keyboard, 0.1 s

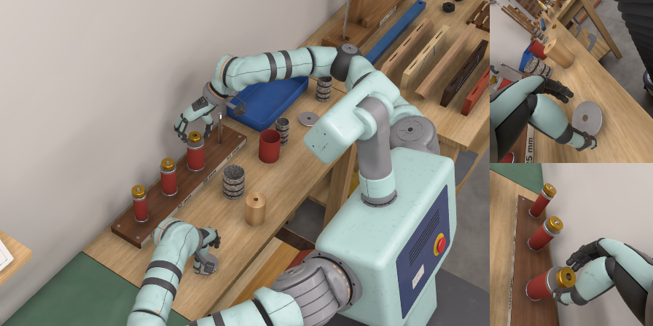R -89 1215 1248, 0 100 1, -97 0 -23, 41, tips 12 13 104, 18 67 105, 3 66 105. L -53 1314 952, 0 100 1, -46 1 -89, 69, tips 12 1 104, 18 -80 106, 3 -80 106. Base. Camera 1350, 2 72 69, 100 -3 0

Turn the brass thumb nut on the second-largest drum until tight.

R> d1 q10 x14 thumb 1 11 -2 index 0 -7 -1 middle 0 -3 -1
